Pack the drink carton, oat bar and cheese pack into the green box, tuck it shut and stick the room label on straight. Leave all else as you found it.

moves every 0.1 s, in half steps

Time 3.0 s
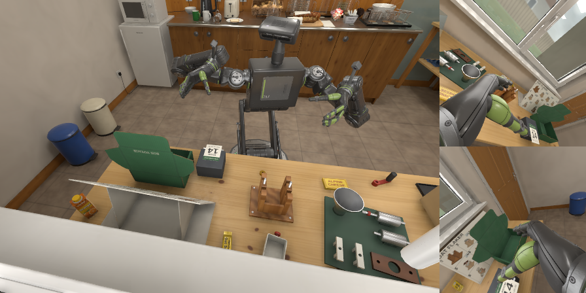C545 R473605438498551414400504505096t515488623i521606624m504606625r487607622l472604602e444612518 L594608410403518486485492599096t515512623i521394624m504394625r487393622l472396602e680659460

R502498499 L502498499
R502494499 L502494499
R502482499e500486500 L502484499e500486500
R503468501e499472498 L503470501e501470502
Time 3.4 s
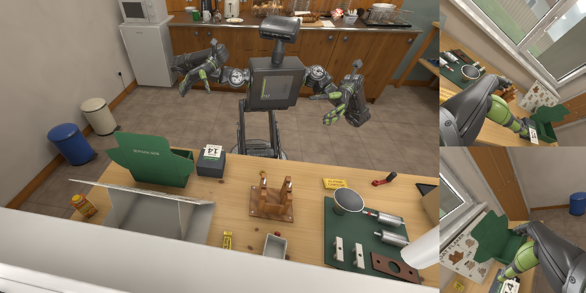C545 R473602438498551414400504505096t515488623i521606624m504606625r487607622l472604602e445610518 L594605410403518486485492599096t515512623i521394624m504394625r487393622l472396602e680657459

R503456501e501458502 L503456501e500458500
R502448499e503446509 L502448499e499452496
R502448499e503448508 L502450499e499452496
R503456501e501458502 L502458499e500458500
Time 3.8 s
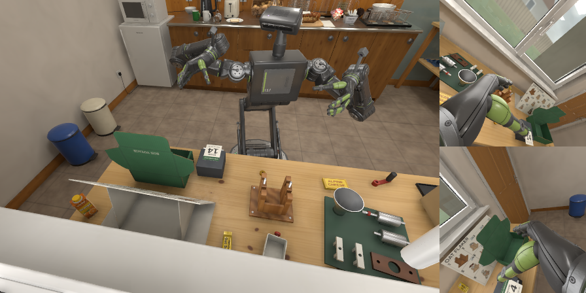C545 R473591438498551414400504505096t515488623i521606624m504606625r487607622l472604602e445599519 L594595410403518486485492599096t515512623i521394624m504394625r487393622l472396602e679647459

R502460499e499464498 L502462499e501462502
R502460499e499464498 L500462500e501462502
R502460499e499462498 L501460502e500462500
R503460501e500462500 L503460501e500462500
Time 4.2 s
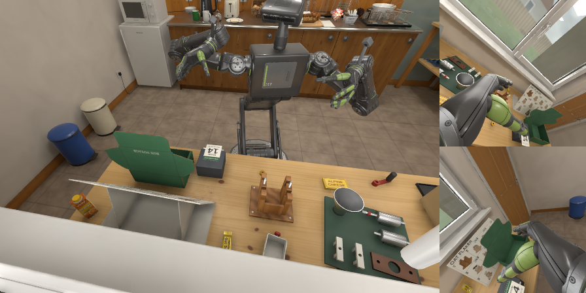C545 R473583438498551414400504505096t515488623i521606624m504606625r487607622l472604602e445591519 L594586410403518486485492599096t515512623i521394624m504394625r487393622l472396602e679639459

R503460501e500464500 L503462501e500464500
R503464501e500466500 L503464501e501466502
R502472499e496474495 L503470501e502470506
R502482499e495488491 L502482499e503482508
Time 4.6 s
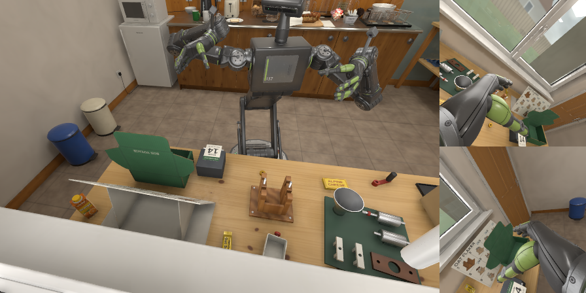C545 R473576438498551414400504505096t515488623i521606624m504606625r487607622l472604602e445583518 L594579410403518486485492599096t515512623i521394624m504394625r487393622l472396602e680631459

hold
hold
hold
hold
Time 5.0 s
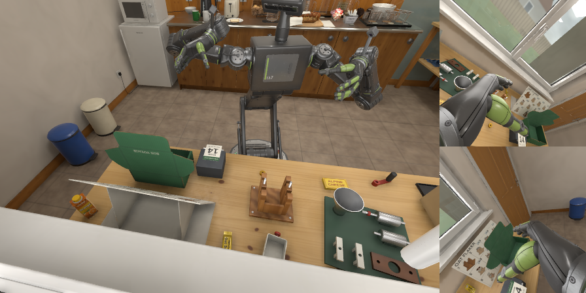C545 R473576438498551414400504505096t515488623i521606624m504606625r487607622l472604602e444583518 L594579409403518486485492599096t515512623i521394624m504394625r487393622l472396602e680630460

hold
Rm500498500
Ri498500500m500481499r500489501l500498501
Ri496500500m500456485r500458494l502476507
Ri495500500m502445462r502437467l506446496
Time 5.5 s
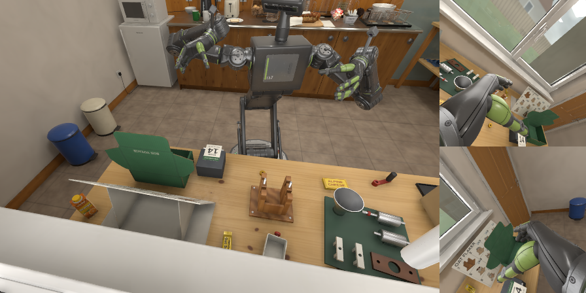C545 R473576438498551414400504505085t515488623i518605624m504571617r487576620l473588608e444583518 L594579409403518486485492599096t515512623i521394624m504394625r487393622l472396602e680630460

Rm502460457r503451448l507440468
Ri498500500m502484470l505463455
Rm501496488l501490465
Rm500499494l500500486
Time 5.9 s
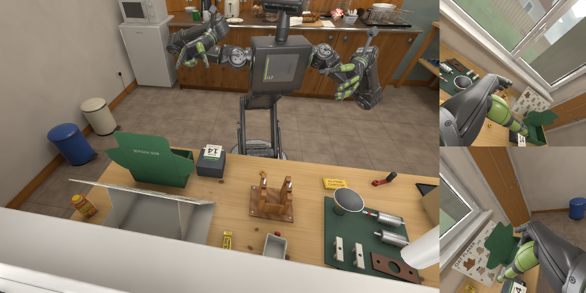C545 R473576438498551414400504505072t515488623i515605624m506544579r490540571l478538564e444583518 L594579409403518486485492599096t515512623i521394624m504394625r487393622l472396602e680630460

Rm500500495r500500495l500501494
Lm500502500
Li498500500m500519499r500511501l500502501
Li496500500m500544485r500542494l502524507
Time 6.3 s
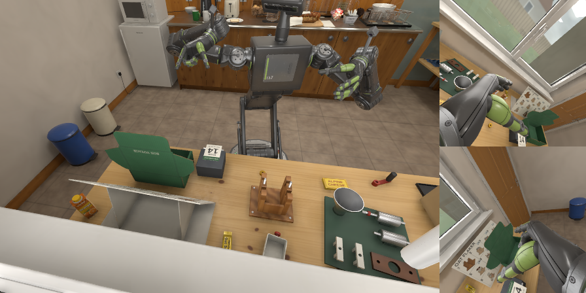C545 R473576438498551414400504505072t515488623i515606624m506544574r490540566l479539560e444583518 L594579409403518486485492599096t515512623i520394624m504407625r487401622l472398603e680630460

Li495500500m502554462r502563467l506554496
Lm502540457r503550448l507560468
Li498500500m502517470l505537455
Ll501510465
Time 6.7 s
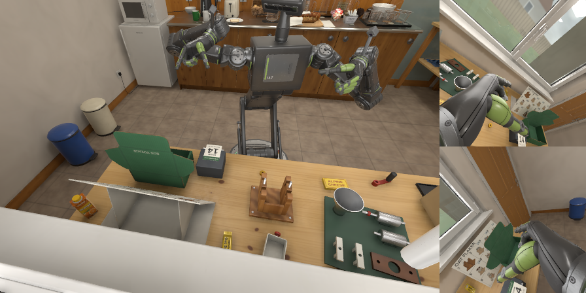C545 R473576438498551414400504505072t515488623i515606624m506544574r490540566l479539560e444583518 L594579409403518486485492599071t515512623i516395624m506456580r490461572l479462570e680630460

Lm500501494l500500486
Lm500500495r500499495l500499495
Ll500499497 B504500500
Lr500500498l501500498 B515500500
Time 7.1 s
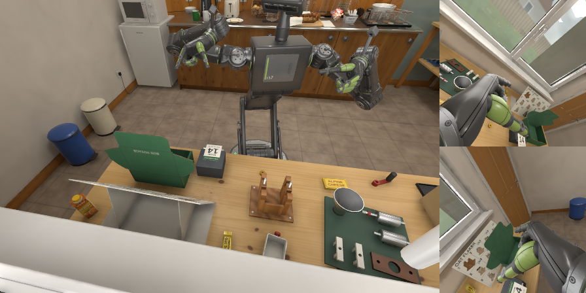C545 R473576438498550414400504505072t515488623i515606624m506544574r490540566l479539560e444583517 L594579409403518486485493599071t515512623i515394624m506457574r490460567l478461560e680630459

Lr500500499 B529499500
R502502487 B541499500
B549499500
B552499501
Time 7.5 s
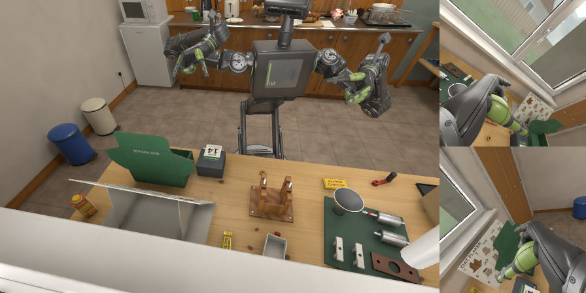C545 R473576418498551414400504505072t515488623i515606624m506544574r490540566l479539560e445582501 L594579389403518486485492599071t515512623i515394624m506457574r490460566l479461560e680630443

B550499501
B543499500
B531500500
B517500500
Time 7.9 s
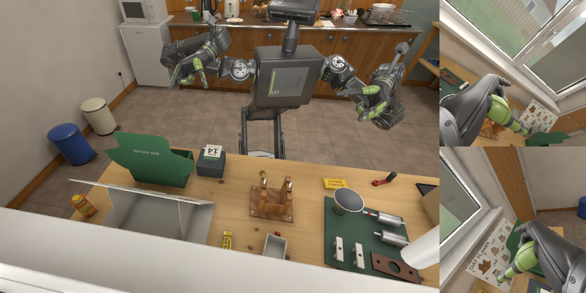C545 R473577400498551414400504505072t515488623i515606624m506544574r490540566l479539560e445583482 L594580371403518486485492598071t515512623i515394624m506457574r490460566l479461560e680630424

hold
hold
hold
hold
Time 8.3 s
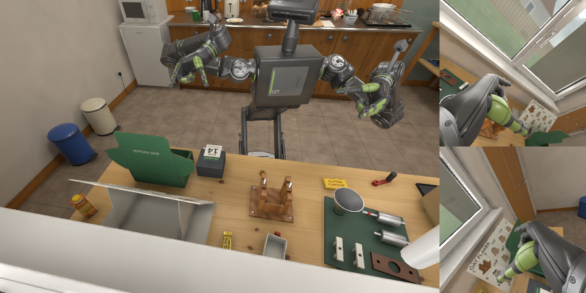C545 R473576402498550414400504505072t515488623i515606624m506544574r490540566l479539560e445583480 L594579374403518486485493599071t515512623i515394624m506457574r490460566l479461560e680630423

hold
hold
hold
hold
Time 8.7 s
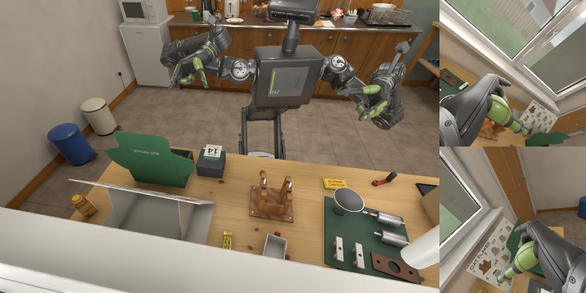C545 R473576401498551414400504505072t515488623i515606624m506544574r490540566l479539560e445583480 L594579372403518486485492599071t515512623i515394624m506457574r490460566l479461560e680630423

hold
hold
R502498499499500498500
R502500495498498494500
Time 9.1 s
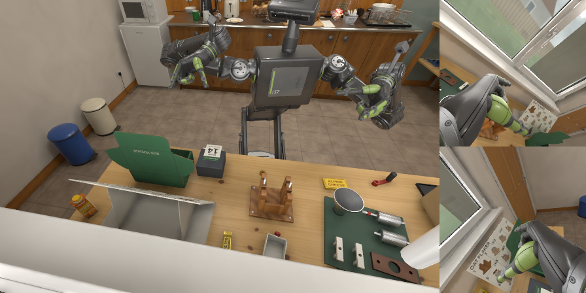C545 R473576401499550414400506505072t515488623i515606624m506544574r490540566l479539560e445583480 L594579372403518486485492599071t515512623i515394624m506457574r490460566l479461560e680630423

R503500490498498488500e498504501
R504502488496498482500e501500504
R507502485494496477500e499508503
R508502480492496471500e497512499
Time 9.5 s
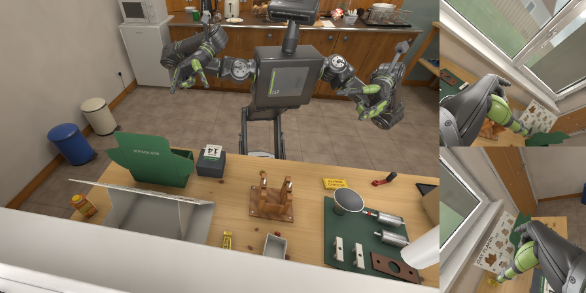C545 R474577397508547412402521502072t515488623i515606624m506544574r490540566l479539560e444585480 L594579372403518486485492599071t515512623i515394624m506457574r490460566l479461560e680630423

R509500478492494465500e499514496
R512500473492494458500e498514494
R515498469491494455500e497516492
R516494467489494449500e497518492
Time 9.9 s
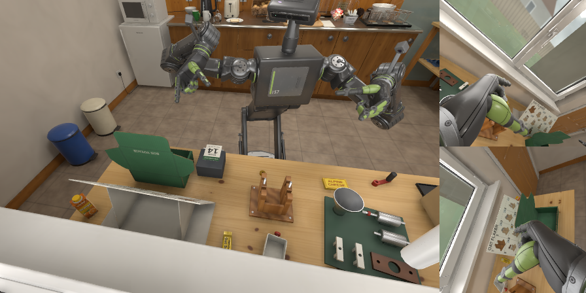C545 R477576391526535410414551495072t515488623i515606624m506544574r490540566l479539560e444588479 L594579372403518486485492599071t515512623i515394624m506457574r490460566l479461560e680630423

R517490464486496441500e499518490
R519482462486496435500
R520476461487496431500
R518468460487496426500e497518484
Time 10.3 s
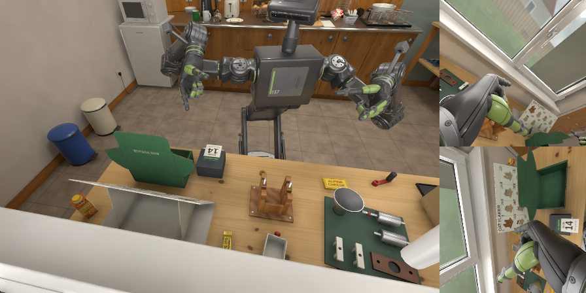C545 R482571382540508409451586486072t515488623i515606624m506544574r490540566l479539560e443592477 L594579372403518486485492599071t515512623i515394624m506457574r490460566l479461560e680630423

R515460457487498420500e497520480
R512450456488498415500e497514478
R506442456490498410500e500512477
R499434454491498406500e500510475
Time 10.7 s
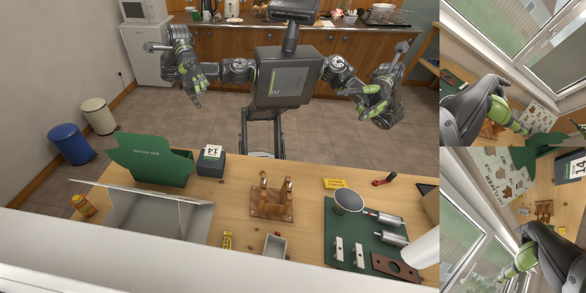C545 R483558372536474410515596478072t515488623i515606624m506544574r490540566l479539560e443596472 L594579372403518486485492599071t515512623i515394624m506457574r490460566l479461560e680630423

R499430448494496398500e501510466
R510426437498488391500e505504452 Le501498502
R529434424505478391500e509500435 Le503500501
R550440413511470390500e519498415
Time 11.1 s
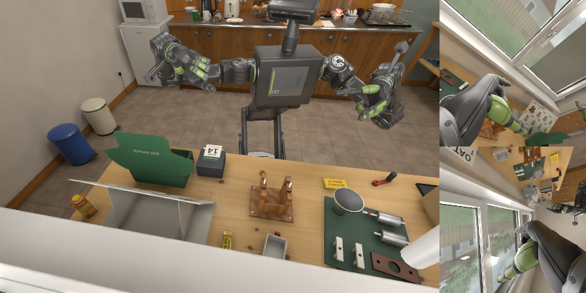C545 R485543357516455412583554487072t515488623i515606624m506544574r490540566l479539560e444597460 L594579372403518486485492599071t515512623i515394624m506457574r490460566l479461560e680630423

R561456407517470401500e526496404
R562470403523472407500e532498409
R560482397528476410500e539494410
R558494393533482412500e545488410
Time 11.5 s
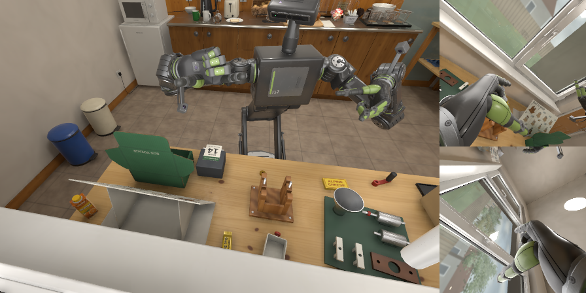C545 R496538334505465406599487510072t515488623i515606624m506544574r490540566l479539560e451596440 L594579372403518486485492598071t515512623i515394624m506457574r490460566l479461560e680630423

R559508389539486417500e552488417
R562520385545490421500e561486413
R564536385549496426500e567484418
R567544394550504430500
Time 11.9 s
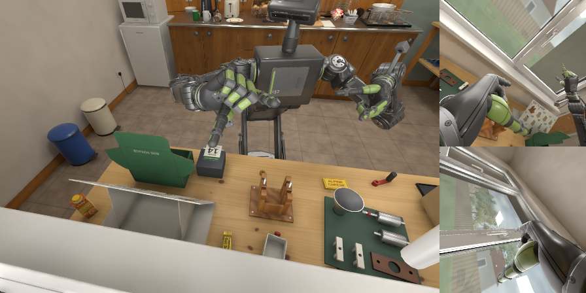C545 R508545308500499400573431500072t515488623i515606624m506544574r490540566l479539560e464592422 L594579372403518486485492598071t515512623i515394624m506457574r490460566l479461560e680630423

R567552413550512436500
R561550439545518446500e564504446
R551546463543520458500e555514458
R543544479542520462500e553516463
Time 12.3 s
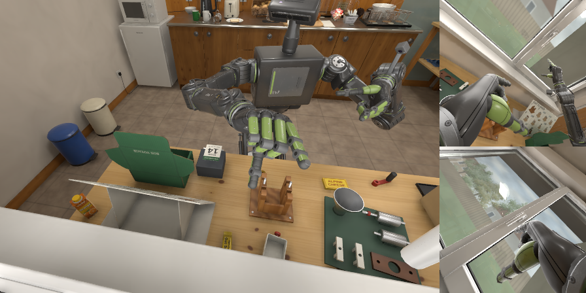C545 R520558295495535407539415466072t515488623i515606624m506544574r490540566l479539560e477591410 L594579372403518486485492599071t515512623i515394624m506457574r490460566l479461560e680630423

R533534486539522459500e557510461
R525528487537524455500e558506467
R518520490536528450500e565500467
R514520493532534445500
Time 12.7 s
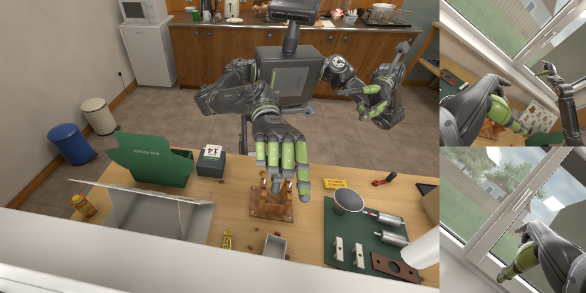C545 R525565292497562421499421438072t515488623i515606624m506544574r490540566l479539560e490592403 L594579372403518486485492599071t515512623i515394624m506457574r490460566l479461560e680630423

R514524497531536443500
R516528505530538445500
R517532513529538450500e571496480
R515536518528538452500e565500486
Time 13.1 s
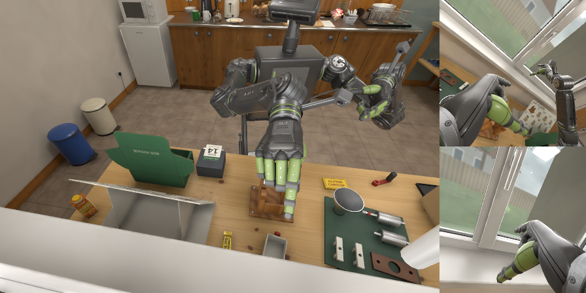C545 R530573294507578437453447429072t515488623i515606624m506544574r490540566l479539560e504591398 L595579372403518486485492599071t515512623i515394624m506457574r490460566l479461560e680630423

R506540523527540457500e559494488
R492534526523544462500
R478528529520548466500
R461522533517550471500
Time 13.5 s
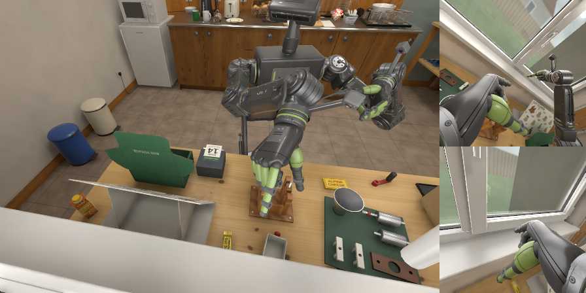C545 R528581300511585448419477445072t515488623i515606624m506544574r490540566l479539560e514590397 L595579372403518486485492599071t515512623i515394624m506457574r490460566l479461560e680630423

R449516535513552476500e523488500
R440510535510552480500e520492502
R438508536507550485500
R438504536504546488500
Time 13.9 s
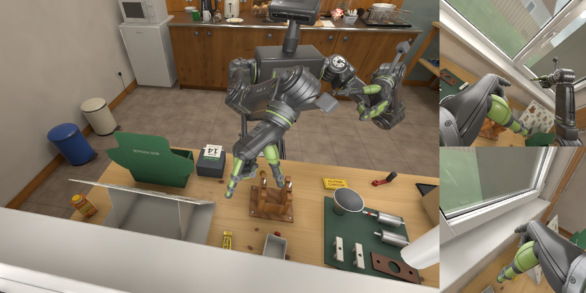C545 R515584307505587451402493479072t515488623i515606624m506544574r490540566l479539560e517588397 L595579372403518486485492599071t515512623i515394624m506457574r490460566l479461560e680630423

R444502534503542490500
R452498532504538492500
R461498528502530495500
R472498522501522497500
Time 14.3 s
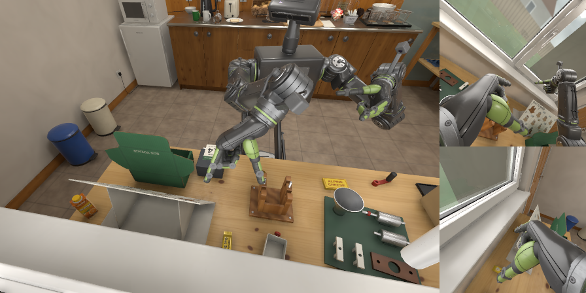C545 R505585313497588453400499505072t515488623i515606624m506544574r490540566l479539560e516585397 L595579372403518486485492599071t515512623i515394624m506457574r490460566l479461560e680630423

R480500515501516497500
R489498510
R496498506500502500500
hold
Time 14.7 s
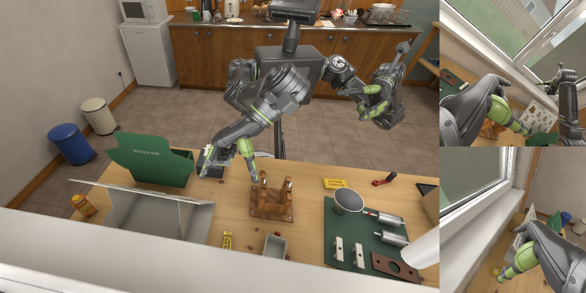C545 R503585314495588453401500510072t515488623i515606624m506544574r490540566l479539560e516584398 L595579372403518486485492599071t515512623i515394624m506457574r490460566l479461560e680630423

hold
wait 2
R499496504
R498496507
hold
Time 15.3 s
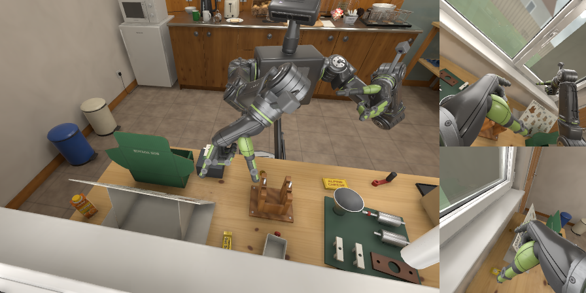C545 R503584315495588453401500510072t515488623i515606624m506544574r490540566l479539560e516584398 L595579372403518486485492599071t515512623i515394624m506457574r490460566l479461560e680630423

hold
hold
hold
L498496505501502502500
L493494509504504505500
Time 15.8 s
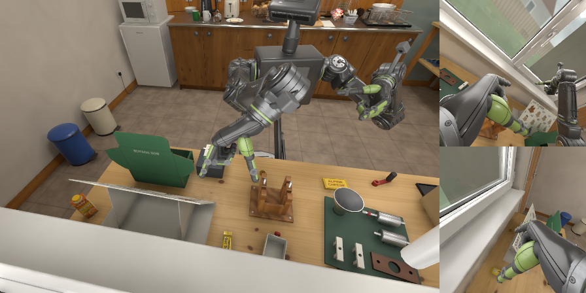C545 R503584315495588453400500510072t515488623i515606624m506544574r490540566l479539560e515585398 L594579373402517487486491599071t515512623i515394624m506457574r490460566l479461560e680630423

L490492514505508509500e503500501
L488490519506512513500e506498504
L487488524512514515500e508498506
L486484528515516518500e508496506
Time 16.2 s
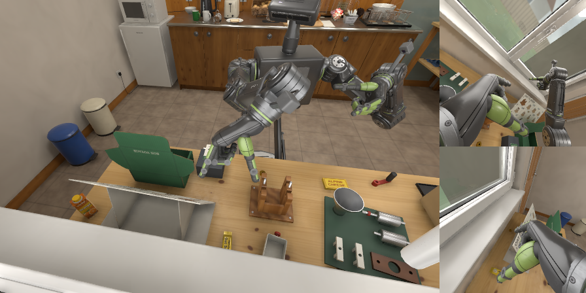C545 R503584315495588453400500510072t515488623i515606624m506544574r490540566l479539560e515584398 L592577377400507497496483598071t515512623i515394624m506457574r490460566l479461560e681630423

L486480532516518522500e508496506
L485476537520522527500e509498507
L486470539523524530500e511496509
L490464539528526533500e511494507
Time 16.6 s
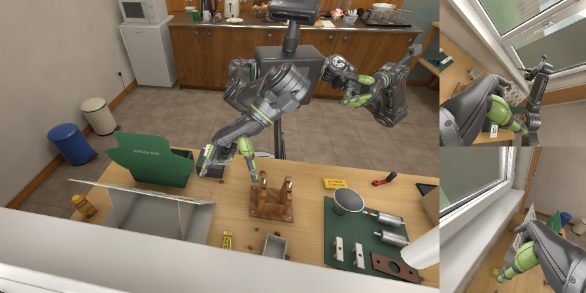C545 R503584315495588453400500510072t515488623i515606624m506544574r490540566l479539560e515584398 L589570385402485513517469593071t515512623i515394624m506457574r490460566l479461560e683628425

L497460539531526536500e511494509
L501454540536526538500e514494510
L507450538540528541500e515494512
L515446531545528544500e515494514
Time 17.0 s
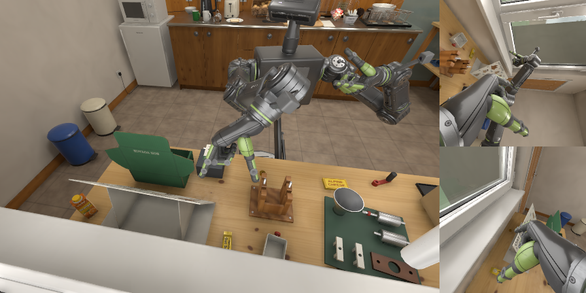C545 R503584315495588453400500510072t515488623i515606624m506544574r490540566l479539560e516585398 L590559394416452523547454575071t515512623i515394624m506457574r490460566l479461560e687627427

L522442522550528546500e515494514
L530440513555530549500e513494513
L539442501559528549500e513494513
L545444489562528551500e515494514
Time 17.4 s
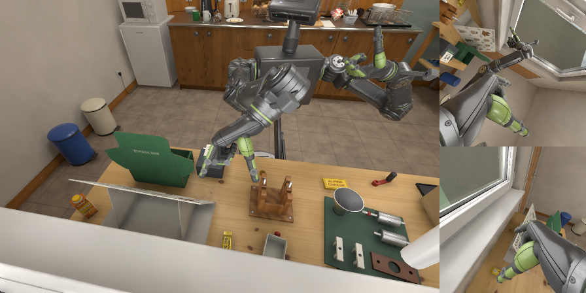C545 R503585315495588453401500510072t515488623i515606624m506544574r490540566l479539560e515585398 L599545394444418509578452540071t515512623i515394624m506457574r490460566l479461560e690625431

L552450478564526552500e513494514
L555458464569526552500e513494514
L558470453573524553500e517492518
L561482443575522552500e514492516
